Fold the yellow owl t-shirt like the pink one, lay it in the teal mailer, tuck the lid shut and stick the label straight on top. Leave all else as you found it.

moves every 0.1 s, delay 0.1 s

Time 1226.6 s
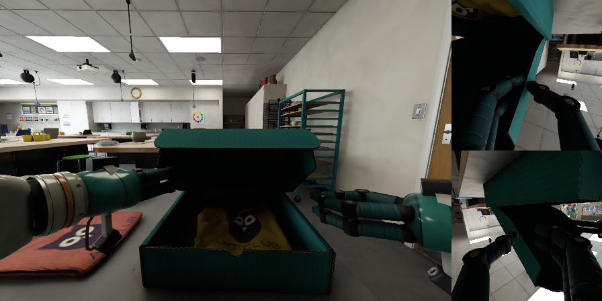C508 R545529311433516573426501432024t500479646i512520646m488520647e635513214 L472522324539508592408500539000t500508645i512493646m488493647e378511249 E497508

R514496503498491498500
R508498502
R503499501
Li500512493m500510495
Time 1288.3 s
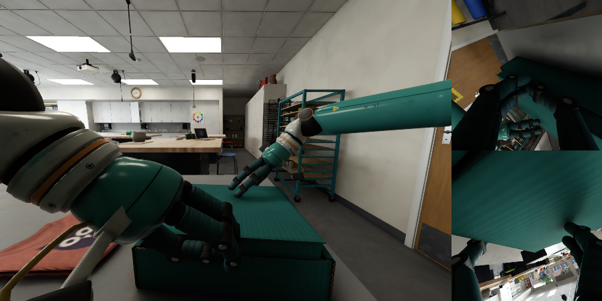C508 R514538349434575508456470415108t500438646i512563647m488563647e601486288 L499534288570567526429563531000t500506645i512497646m488497646e393525254 E497508

R500504500503500499500 L494494499
R500505500503500499500t500500499 L495494499
R500504500503500499500 L495494500
R500503500503500499500t500499500 L494494500
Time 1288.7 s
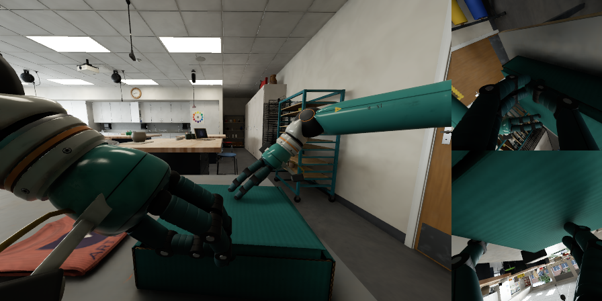C508 R513539349434575510456473414108t500438646i512563647m488563647e601486287 L497532288570567526429563531000t500506645i512497646m488497646e392525254 E497508

R501504500503500499500t500499500 L495495500
Rt500499500 L497496500
hold
hold
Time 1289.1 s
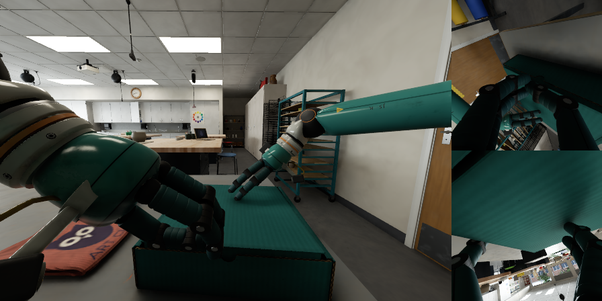C508 R513539349434574512456475414109t500436646i512563647m488563647e602486287 L495530288570567526429563531000t500506645i512497646m488497646e390523254 E497508

hold
hold
R500503500503500499500i500495501
R500504500505500499500
R501505499506500499500
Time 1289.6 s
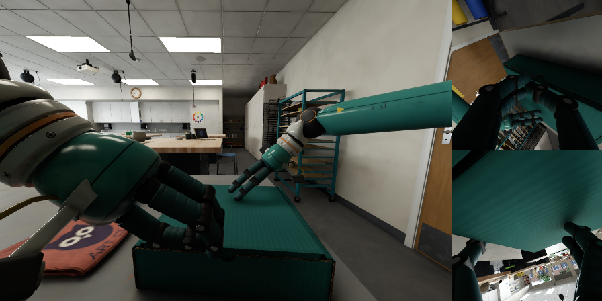C508 R513539349434574514456477413109t500436645i512563647m488563647e603486286 L495530288570567526429563531000t500506645i512497646m488497646e390523254 E497508

R501505499506500499500
R501504500
hold
Ri500496501
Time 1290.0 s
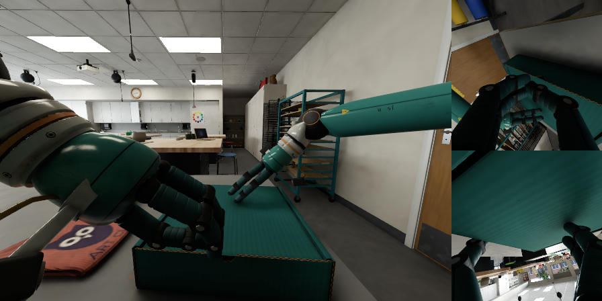C508 R513539349434574517456481412109t500436645i512563647m488563647e604486286 L495530288570567526429563531000t500506645i512497646m488497646e390523254 E497508

hold
hold
R501501503496500499500t500505500i500494500m500495500 L501501497498502498500t500500499i500499500m500499500
R501496505491500500500 L503502494497503495500t500508501i500491501m500491501
R500489507493500500500m500495500 L503502493495505491500t500517501i500481501m500481501
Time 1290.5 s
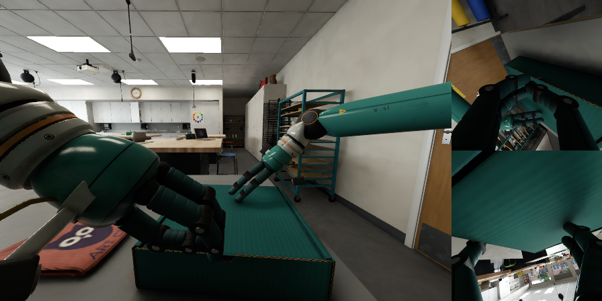C508 R514540349435574513456476414104t500439645i512560647m488561647e603486286 L496530287572566523430565531000t500506645i512497646m488497646e390523253 E497508

R500485507t500502500i500495500m500495500 L504502492494506489500t500519501i500479500m500480500
R501483505t500502500i500495500m500495500 L503500493493504487500i500485500
R503482504t500502500i500495500m500495500 L502498495493503486500
R504485502501500500500t500503500i500495500m500495500 L500496499494501486500
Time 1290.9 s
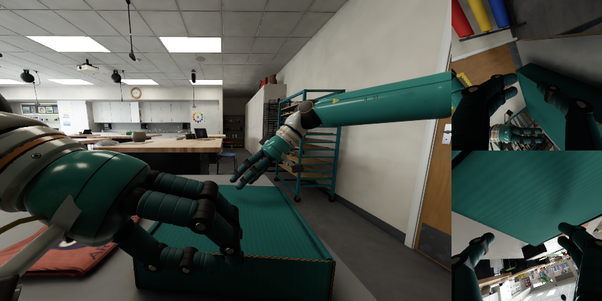C508 R514533351435575510456472415095t500442645i512554646m488555647e601484288 L498530283583554512445578528031t500525646i512477647m488477647e388526246 E497508

R503490500502500500500t500504500i500495500m500495500 L499494503495498486500m500498500
R503493498502500499500t500504500i500495500m500495500 L497493507496496486500m500499500
R502493498502500499500t500504500i500495500m500495500 L496492510497495486500
R502494499502501499500t500504500i500495500m500495500 L493492514497494486500
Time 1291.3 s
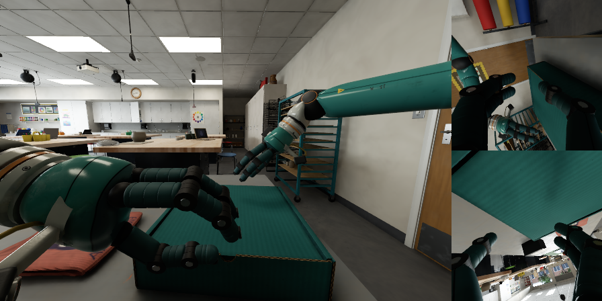C508 R516528351435575512455475414086t500446645i512548646m488549647e602481287 L497527285592536512462590521034t500526646i512475647m488475647e386530237 E497508

R502495499502501499500t500504500i500495500m500495500 L491492517497492487500
R503495499502500499500t500504500i500495500m500495500 L489493520497490488500
R503495498502500499500t500504500i500495500m500495500 L488493521498489489500
R502495498t500504500i500495500m500495500 L485494523499488490500
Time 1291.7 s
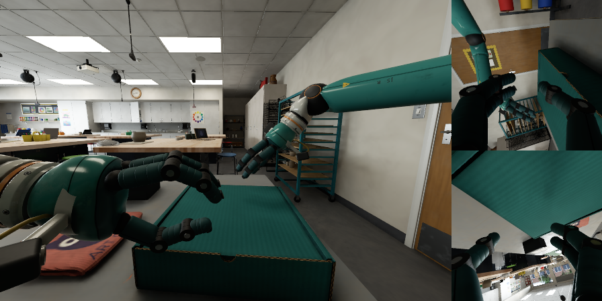C508 R517526350437576515454479414074t500451645i512542646m488543647e604479286 L492522294595517525479597512034t500526646i512475647m488475647e388536228 E497508

R502496498502500499500t500504500i500495500m500495500 L484495524499488491500
R503497498502500499500t500504500i500495500m500495500 L482496526499487491500
R503497499502500499500t500504500i500495500m500495500 L481496526500486492500
R502497499502500499500t500505500i500495500m500495500 L479498526500486493500
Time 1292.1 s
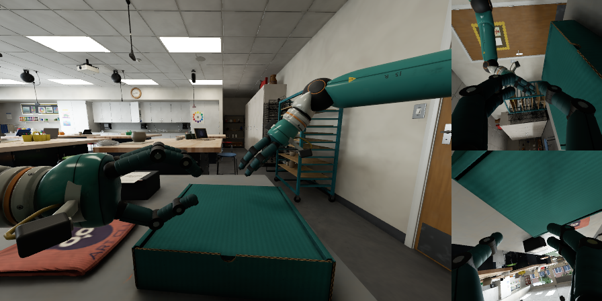C508 R518524350438576517454482413065t500455645i512537646m488538647e606477285 L485520304591506540489599509034t500526646i512475647m488475647e390538224 E497508

R502497498502501499500t500505500i500495500m500495500 L478498526499486494500
R503497498t500505500i500495500m500495500 L477499526499485495500
R503497498502500499500t500505500i500495500m500495500 L476499526499485495500
R502498499502500499500t500505500i500495500m500495500 L475501526499485496500
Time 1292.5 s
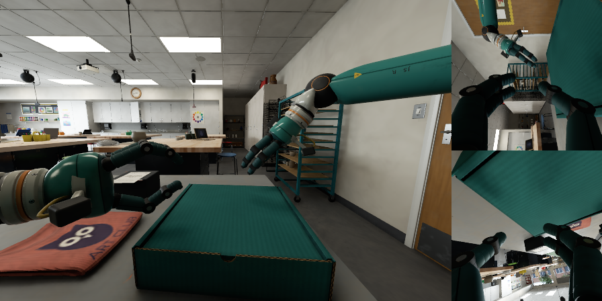C508 R519523349439577520453485413053t500461645i512531647m488532647e608476284 L474519318579499561497600506034t500526646i512475647m488475647e392541220 E497508

R502498499502500499500t500505500i500495500m500495500 L474502526499485497500
R502498498502500499500t500505500i500495500m500495500 L473502525499484497500
R503498498502500499500t500505500i500495500m500495500 L473502524498484498500
R503499499502501500500t500505500i500495500m500495500 L472504523498484499500
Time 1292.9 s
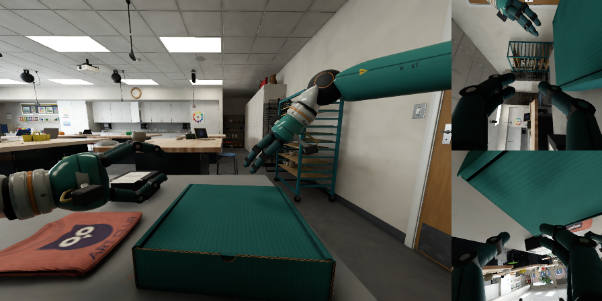C508 R520522348440577522453488413043t500467645i512526647m488527647e609475283 L464519328565497575500600504034t500526646i512475647m488475647e396544219 E497508

R502499499502501500500t500505500i500495500m500495500 L472504522498485499500e537520498
R503499498502500499500t500505500i500495500m500495500 L471506520497485499500e548522500
R503499498502500499500t500505500i500495500m500495500 L471507519496484499500e552520504
R502499498502500499500t500505500i500495500m500495500 L471508518495484500500e552515507
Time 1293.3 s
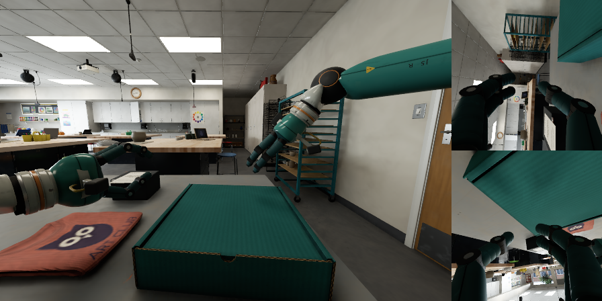C508 R521521348441577525452491413031t500472645i512520647m488521647e610474282 L451522338547499588501600501034t500526646i512475647m488475647e411552218 E497508

R502499499502500499500t500505500i500495500m500495500 L471509517495485501500e552510511
R502499499502500499500t500505500i500495500m500495500 L472510515494485501500e550506513
R503501498501501499500t500505500i500495500m500495500 L472512513493486501500e547502515
R503500498502501499500t500505500i500495500m500495500 L473512511493486502500e545499517
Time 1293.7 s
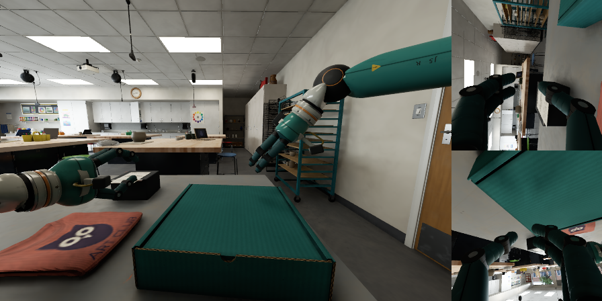C508 R522521347442577527452494413020t500478645i512515647m488516647e612473281 L437526345526507596501600492034t500526646i512475647m488475647e432556222 E497508

R503499499502500499500t500505500i500495500m500495500 L474514509492486502500e541496517
R502501498502500499500t500505500i500495500m500495500 L474517507491487502500e530495515
R502500498502500499500t500505500i500495500m500495500 L476515505491488503500e518495512
R502500498502500499500t500505500i500495500m500495500 L481513503492490502500
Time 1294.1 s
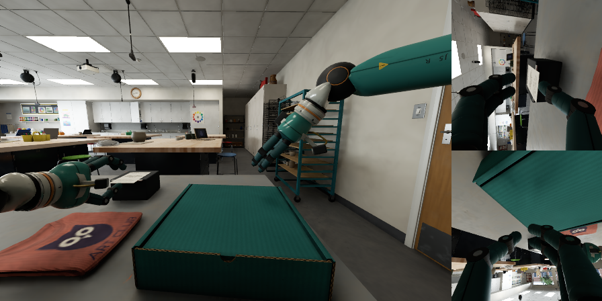C508 R523521347443577530451498413008t500484645i512509647m488510647e613472280 L425533349507519598500598481034t500526646i512475647m488475647e448555229 E497508

R502500498t500505500i500495500m500495500 L486509501495493501500
R502500499501501500500t500505500m500496500 L493505501497496501500
Rt500505500i500498500
Rt500505500
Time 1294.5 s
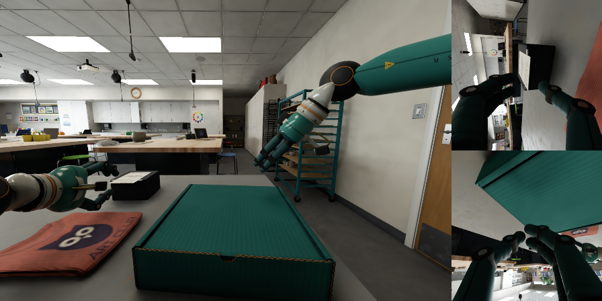C508 R524521346444576532450500413000t500490645i512504647m488505647e614472279 L420536349498526597501597474034t500526646i512475647m488475647e451554232 E497508

Rt500502499i500498499m500497499
Rt500506497i500494497m500494497 Lt500496500i500504500m500504500
Rt500510495i500491496m500491496 L499500500501503500500t500496499i500503499m500502499
Rt500511495i500491496m500491496 L498502500502506500500t500497500i500503500m500503500
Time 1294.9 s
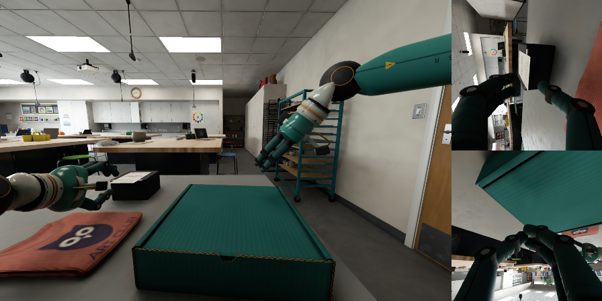C508 R524521346444576532450500413000t500494645i512502646m488503646e614472279 L420536349498526597501597474031t500525645i512477647m488476647e451554232 E497508

Rt500505498i500496499m500496499 L496504501502509499500t500496499i500503499m500503499
Rt500501500i500499500m500499500 L495504502502511499500t500493498i500506499m500506499
Rt500500499i500499500m500499500 L494504503503512499500t500499500i500501500m500501500
Rt500501500i500500499m500500499 L494504504503513499500t500502501i500499501m500499501
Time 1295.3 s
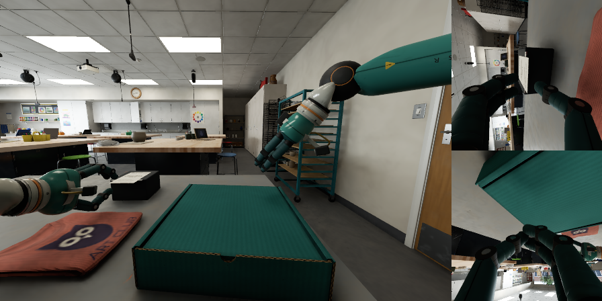C508 R524521346444576532450500413000t500494645i512502646m488502646e614472279 L419538350512523597498597477021t500519644i512481646m488481646e441555231 E497508

L495504505503513500500
Ri500499499m500499499 L496504506503513500500
Rt500502499 L496503507503513499500
L496503508503512499500
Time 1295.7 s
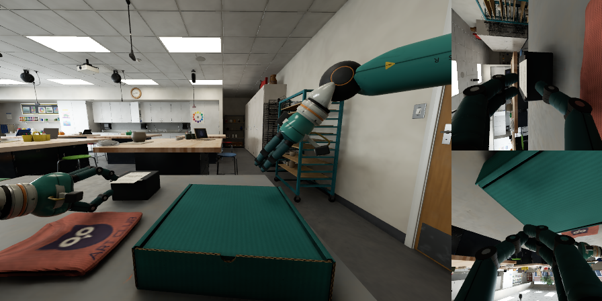C508 R524521346444576532450500413000t500494645i512503646m488503646e614472279 L417539353533518593494598483025t500522645i512480647m488479647e424553232 E497508

L496503509503512499500
L496503510503513499500
L496503512502512499500
L497503514502512498500
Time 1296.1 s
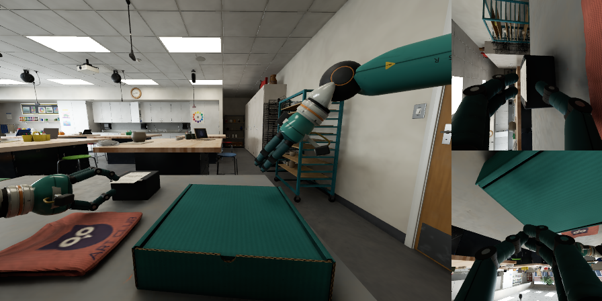C508 R524521346444576532450500413000t500494645i512503646m488503646e614472279 L416540356548514587493599488026t500522645i512480647m488479647e418549237 E497508

L497502515502512498500
L497502515502510499500
L498502512502508499500
L499501508501505499500
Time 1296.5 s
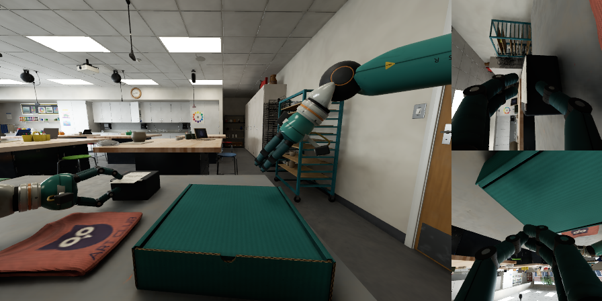C508 R524521346444576532450500413000t500494645i512503646m488503646e614472279 L415541363561509578494600493026t500522645i512480647m488479647e412542248 E497508

L499500504500503500500
hold
hold
hold
L500501502501499499500t500495500i500505500m500505500
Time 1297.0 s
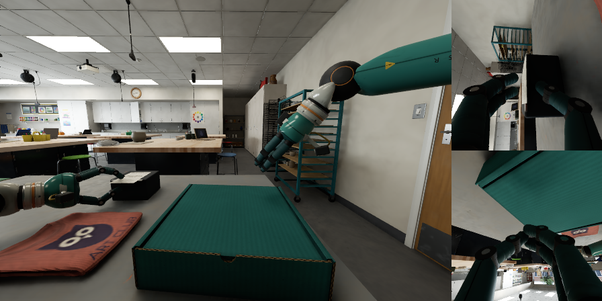C508 R524521346444576532450500413000t500494645i512503646m488503646e614472279 L414541364565509576494600493026t500522645i512480647m488479647e411539253 E497508

L500500503
L501500502501500499500t500495500i500506500m500505500
Lt500495500i500506500m500505500
Lt500495500i500506500m500505500
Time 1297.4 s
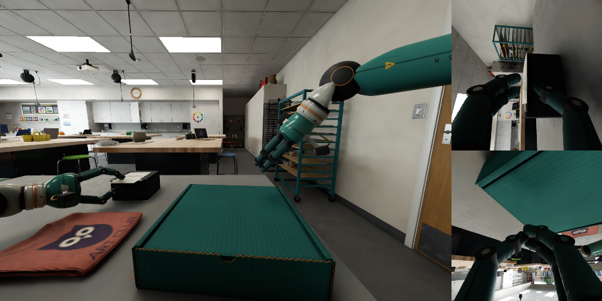C508 R524521346444576532450500413000t500494645i512503646m488503646e614472279 L415541365565507576496600495016t500517645i512485647m488484647e411538254 E497508

Lt500495500i500506500m500505500
Lt500495500i500506500m500505500
Lt500495500i500506500m500505500
Lt500495500i500506500m500505500
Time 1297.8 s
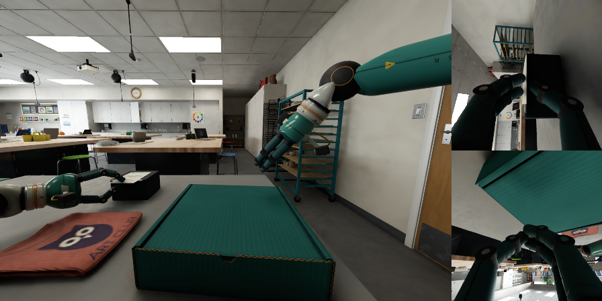C508 R524521346444576532450500413000t500494645i512503646m488503646e614472279 L415541365565507576496600495004t500511645i512491647m488489647e411538254 E497508

Lt500495500i500501499m500505500
Lt500499499i500503498m500502499
Lt500495497i500507496m500505497
Lt500491494i500511495m500509495
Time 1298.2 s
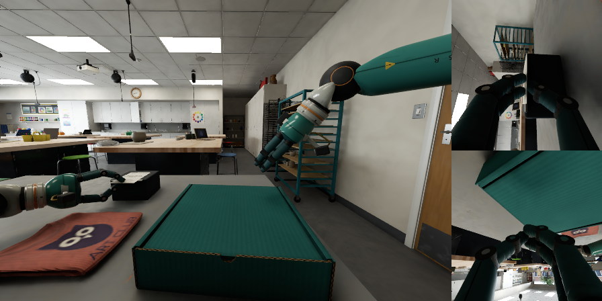C508 R524521346444576532450500413000t500494645i512503646m488503646e614472279 L415541365565507576496600495000t500508645i512492647m488492647e411538254 E497508

Lt500489494i500512495m500510495
L499501500t500490495m500509496
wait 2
L499501498
L499500496
L499500494501500500500
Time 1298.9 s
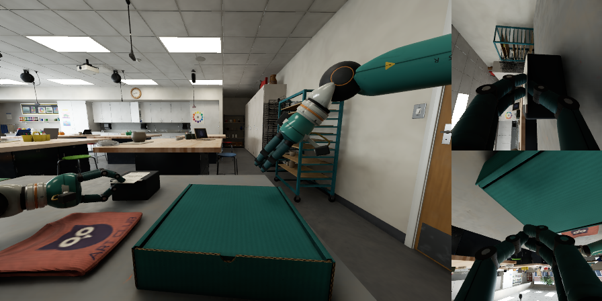C508 R524521346444576532450500413000t500494645i512503646m488503646e614472279 L415541365565506576496600495000t500506644i512493646m488493646e411538254 E497508

L499499491501500499500
L500498489
L500497487
L499497491501500500500
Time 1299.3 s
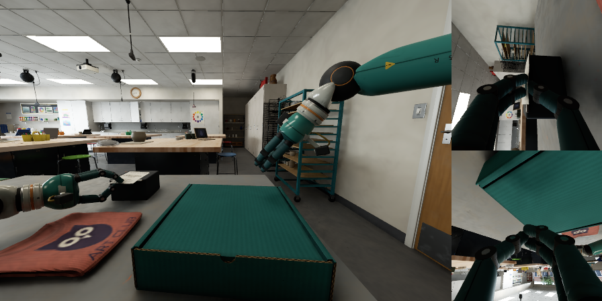C508 R524521346444576532450500413000t500494645i512503646m488503646e614472279 L415540362564505576497600496000t500505644i512495646m488493646e411541250 E497508

L500496494i500507497m500509496
L501496495501500499500
L501495495
L500495496
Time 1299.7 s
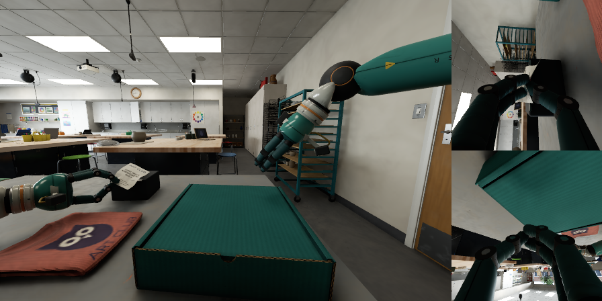C508 R524521346444576532450500413000t500494645i512503646m488503646e614472279 L415539359564504576497600497000t500505644i512496646m488494645e412542248 E497508

L500497497
hold
hold
L500500500
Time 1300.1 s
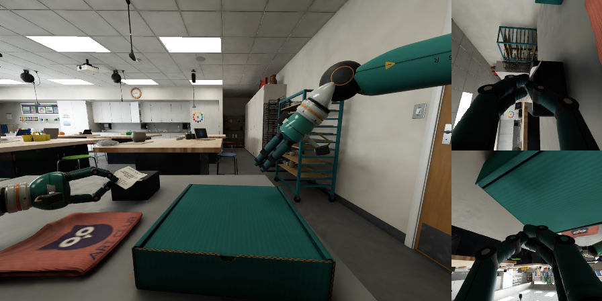C508 R524521346444576532450500413000t500494645i512503646m488503646e614472279 L415537358564504577497600497000t500505644i512496646m488494645e411543247 E497508

hold
L500499500
L500496498500500498500
L501492496500500496500
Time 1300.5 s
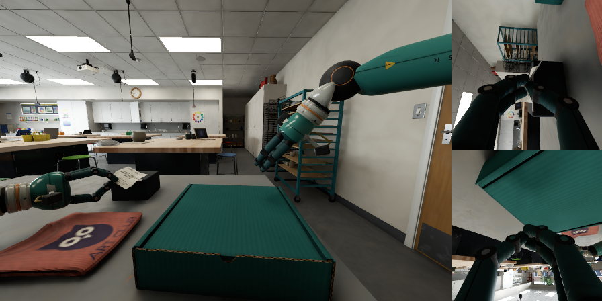C508 R524521346444576532450500413000t500494645i512503646m488503646e614472279 L415537358564504576498600497000t500505644i512496646m488494645e411543247 E497508

L503487493500500494500
L505483491500501492500
L507483489499501492500
L509485488498500493500
